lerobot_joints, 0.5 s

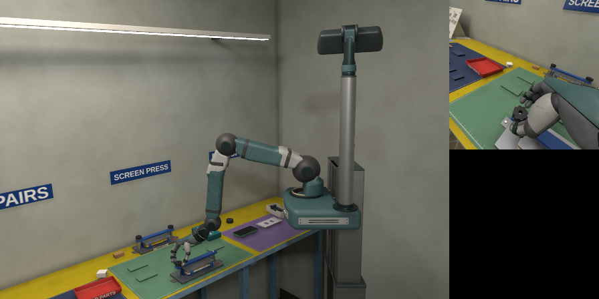R joints 2 65 108 -39 42, 620 13 82, 28 39 -88, 83 -56 1, 43, tips 15 18 124, 21 75 125, 4 76 125. Torso joints 873. Base. Camera 255 1477 871, 9 -98 -19, -100 -9 -4
{"j1.pos": 2.1, "j2.pos": 65.0, "j3.pos": 108.4, "j4.pos": -39.4, "j5.pos": 41.5, "grip.pos": 44, "thumb_x.pos": 14.8, "thumb_y.pos": 18.1, "thumb_z.pos": 124.1, "index_x.pos": 21.3, "index_y.pos": 75.3, "index_z.pos": 125.2, "middle_x.pos": 3.6, "middle_y.pos": 76.0, "middle_z.pos": 125.1, "t1.pos": 873.3, "forward.pos": 0.0, "left.pos": 0.0, "turn_left.pos": 0.0}

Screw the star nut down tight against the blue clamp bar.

{"j1.pos": -1.0, "j2.pos": 61.7, "j3.pos": 103.6, "j4.pos": -23.9, "j5.pos": -14.2, "grip.pos": 44, "thumb_x.pos": 14.7, "thumb_y.pos": 18.2, "thumb_z.pos": 124.0, "index_x.pos": 21.3, "index_y.pos": 75.1, "index_z.pos": 125.3, "middle_x.pos": 3.6, "middle_y.pos": 76.0, "middle_z.pos": 125.1, "t1.pos": 873.3, "forward.pos": -0.1, "left.pos": 0.0, "turn_left.pos": 0.0}
